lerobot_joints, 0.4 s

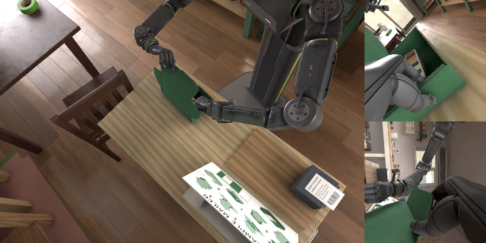R joints 31 35 -34 82 132 -73 -131, 498 -83 206, 36 83 -43, -62 55 55, 19, tips 15 18 105, 12 62 105, 5 36 62, -8 33 55, -18 33 50. L joints 68 44 -106 97 105 -25 -51, 440 78 40, 3 -11 -99, -11 99 -11, 2, tips 12 -26 104, 15 -41 104, 5 -39 52, -8 -34 48, -18 -35 43. Torso joints 788. Base. Camera 698 498 1071, -13 -37 -92, -83 55 -11
{"right_j1.pos": 31.5, "right_j2.pos": 34.6, "right_j3.pos": -33.6, "right_j4.pos": 82.4, "right_j5.pos": 132.0, "right_j6.pos": -73.1, "right_j7.pos": -131.0, "right_grip.pos": 24, "right_thumb_x.pos": 14.9, "right_thumb_y.pos": 17.7, "right_thumb_z.pos": 104.8, "right_index_x.pos": 11.9, "right_index_y.pos": 62.4, "right_index_z.pos": 105.5, "right_middle_x.pos": 5.4, "right_middle_y.pos": 36.3, "right_middle_z.pos": 62.4, "right_ring_x.pos": -7.8, "right_ring_y.pos": 33.3, "right_ring_z.pos": 55.2, "right_little_x.pos": -17.6, "right_little_y.pos": 32.7, "right_little_z.pos": 50.0, "left_j1.pos": 68.3, "left_j2.pos": 43.7, "left_j3.pos": -106.4, "left_j4.pos": 96.7, "left_j5.pos": 105.3, "left_j6.pos": -25.0, "left_j7.pos": -51.5, "left_grip.pos": 2, "left_thumb_x.pos": 11.8, "left_thumb_y.pos": -25.9, "left_thumb_z.pos": 104.4, "left_index_x.pos": 14.7, "left_index_y.pos": -41.3, "left_index_z.pos": 103.8, "left_middle_x.pos": 5.2, "left_middle_y.pos": -39.4, "left_middle_z.pos": 52.1, "left_ring_x.pos": -7.9, "left_ring_y.pos": -34.4, "left_ring_z.pos": 48.0, "left_little_x.pos": -18.2, "left_little_y.pos": -34.8, "left_little_z.pos": 43.3, "t1.pos": 787.8, "forward.pos": 0.0, "left.pos": 0.0, "turn_left.pos": 0.0}

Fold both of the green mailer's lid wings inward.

{"right_j1.pos": 39.9, "right_j2.pos": 34.5, "right_j3.pos": -41.0, "right_j4.pos": 75.9, "right_j5.pos": 136.2, "right_j6.pos": -70.5, "right_j7.pos": -96.8, "right_grip.pos": 25, "right_thumb_x.pos": 6.9, "right_thumb_y.pos": 15.1, "right_thumb_z.pos": 104.0, "right_index_x.pos": 13.7, "right_index_y.pos": 58.7, "right_index_z.pos": 105.4, "right_middle_x.pos": 5.4, "right_middle_y.pos": 36.4, "right_middle_z.pos": 62.6, "right_ring_x.pos": -7.8, "right_ring_y.pos": 33.3, "right_ring_z.pos": 55.3, "right_little_x.pos": -17.4, "right_little_y.pos": 32.7, "right_little_z.pos": 50.1, "left_j1.pos": 66.2, "left_j2.pos": 43.5, "left_j3.pos": -105.2, "left_j4.pos": 95.1, "left_j5.pos": 107.2, "left_j6.pos": -25.1, "left_j7.pos": -54.7, "left_grip.pos": 0, "left_thumb_x.pos": 17.6, "left_thumb_y.pos": -61.9, "left_thumb_z.pos": 85.7, "left_index_x.pos": 20.6, "left_index_y.pos": -13.6, "left_index_z.pos": 83.8, "left_middle_x.pos": 5.3, "left_middle_y.pos": -37.6, "left_middle_z.pos": 53.1, "left_ring_x.pos": -8.4, "left_ring_y.pos": -35.0, "left_ring_z.pos": 47.5, "left_little_x.pos": -17.8, "left_little_y.pos": -34.0, "left_little_z.pos": 43.8, "t1.pos": 787.7, "forward.pos": 0.1, "left.pos": 0.1, "turn_left.pos": 0.0}
